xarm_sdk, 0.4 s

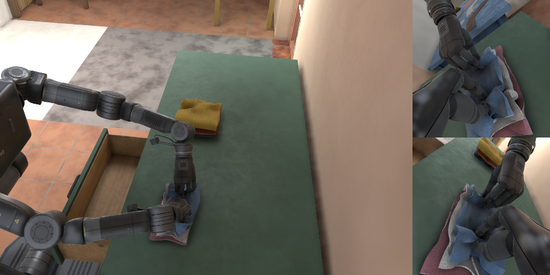R 641 -68 845, 1 9 -100, 18 98 9, 4, tips 17 37 124, 22 55 126, 7 56 126, -13 49 123, -27 49 109. L 642 50 846, 2 -9 -100, -17 98 -10, 3, tips 18 -37 124, 22 -55 126, 9 -55 126, -13 -47 122, -28 -49 109. Base. Camera 814 -750 1878, -8 73 -68, 99 12 2
right.set_servo_cartesian([641.3, -68.3, 845.4, 174.6, -0.1, 169.8])
right.set_gripper_position(33)
right.move_thumb(17.3, 36.9, 124.4)
right.move_index(22.1, 54.9, 126.1)
right.move_middle(6.9, 56.2, 126.2)
right.move_ring(-13.4, 49.0, 122.5)
right.move_little(-27.5, 48.8, 109.5)
left.set_servo_cartesian([641.9, 49.6, 846.2, -174.5, 0.4, -170.3])
left.set_gripper_position(22)
left.move_thumb(17.5, -37.3, 124.4)
left.move_index(21.9, -55.1, 126.5)
left.move_middle(9.0, -54.6, 126.0)
left.move_ring(-12.5, -47.2, 121.8)
left.move_little(-27.8, -49.5, 109.4)
base.move(0.0, 0.0, 0.0)

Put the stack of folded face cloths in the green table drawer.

right.set_servo_cartesian([641.3, -67.6, 837.3, 174.1, -0.4, 169.8])
right.set_gripper_position(0)
right.move_thumb(22.0, 81.6, 97.1)
right.move_index(18.5, 28.2, 112.2)
right.move_middle(5.1, 40.4, 117.9)
right.move_ring(-12.9, 47.0, 121.7)
right.move_little(-27.4, 48.8, 109.5)
left.set_servo_cartesian([641.8, 49.8, 838.0, -174.0, 0.4, -170.3])
left.set_gripper_position(0)
left.move_thumb(22.1, -82.1, 97.1)
left.move_index(19.0, -27.1, 112.3)
left.move_middle(5.0, -40.3, 118.5)
left.move_ring(-12.0, -47.8, 121.1)
left.move_little(-27.7, -49.4, 109.4)
